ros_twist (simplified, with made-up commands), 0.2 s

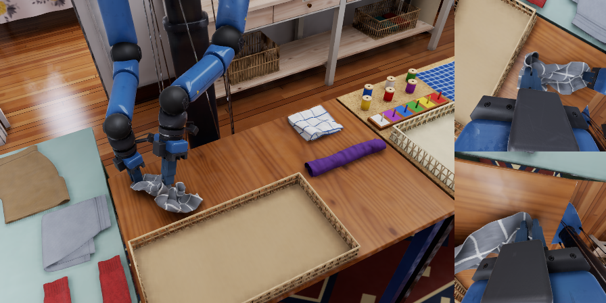R 418 -250 14, 0 0 -100, -84 -55 0, 12. L 557 -132 134, 39 -26 -88, -81 -56 -20, 2. Base. Camera 1243 -28 872, -71 7 -70, 17 98 -7

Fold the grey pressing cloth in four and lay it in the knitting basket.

right_twist: {linear: {x: 0.000, y: 0.000, z: 0.000}, angular: {x: 0.00, y: 0.00, z: 0.00}}
right_gripper: {position: 0.012}
left_twist: {linear: {x: 0.000, y: 0.000, z: 0.000}, angular: {x: 0.00, y: 0.00, z: 0.00}}
left_gripper: {position: 0.001}
cmd_vel: {linear: {x: 0.000, y: 0.000}, angular: {z: 0.00}}
